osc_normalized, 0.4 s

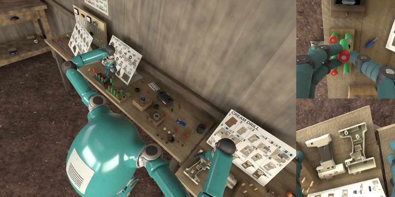R 257 -466 223, 0 0 -100, 27 96 0, 126, tips 0 -75 146, 12 74 147, -12 74 147. L 388 472 160, 0 -1 -100, 100 -1 0, 8, tips 0 13 146, 12 -12 146, -12 -12 146. Base. Camera -263 -408 1075, 55 41 -73, 68 -72 11

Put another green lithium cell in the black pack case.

[0.000, 0.000, 0.000, 0.000, 0.000, 0.000, -1.00, 0.000, 0.000, 0.000, 0.000, 0.000, 0.000, 0.000, 0.000, 0.000, 0.108, 0.533, -0.007, -0.006, -0.005, 0.000, 1.00, 0.000, 0.000, 0.000, 0.000, 0.000, 0.000, 0.000, 0.000, 0.000, 0.000, 0.000, 0.000]
